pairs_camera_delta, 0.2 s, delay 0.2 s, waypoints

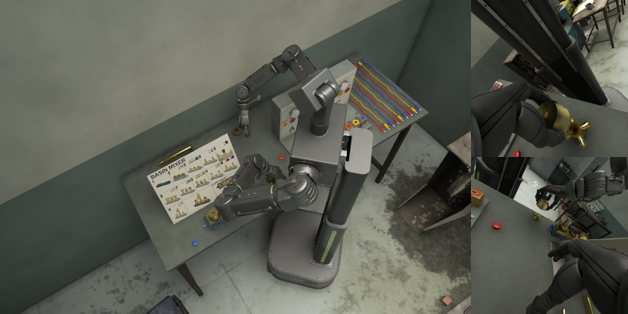R 63 -148 1908, 8 52 85, 1 85 -52, 81, tips 12 -7 104, 20 86 105, 5 86 105, -9 34 55, -18 33 50. L 191 122 1784, 8 52 85, -100 2 8, 47, tips 13 -14 104, 19 -74 108, 5 -72 106, -9 -35 47, -18 -35 43. Base. Camera 1692, -8 -52 -85

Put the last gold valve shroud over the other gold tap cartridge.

R: position x=+0 y=-1 z=+0 rotation rx=+0.3 ry=+0.3 rz=-0.1 grip=-1 thumb thumb_x=+0 thumb_y=+0 thumb_z=+0 index index_x=+0 index_y=+0 index_z=+0 middle middle_x=+0 middle_y=+1 middle_z=+0 ring ring_x=+0 ring_y=+0 ring_z=+0 little little_x=+1 little_y=+0 little_z=+0 | L: position x=-95 y=+4 z=-60 rotation rx=-0.9 ry=-2.8 rz=-4.7 grip=-15 thumb thumb_x=+0 thumb_y=-19 thumb_z=-4 index index_x=-1 index_y=+1 index_z=+0 middle middle_x=-1 middle_y=+17 middle_z=-4 ring ring_x=+1 ring_y=+1 ring_z=+0 little little_x=+1 little_y=+1 little_z=+1 | base forward=+0 left=+0 turn_left=+0.0
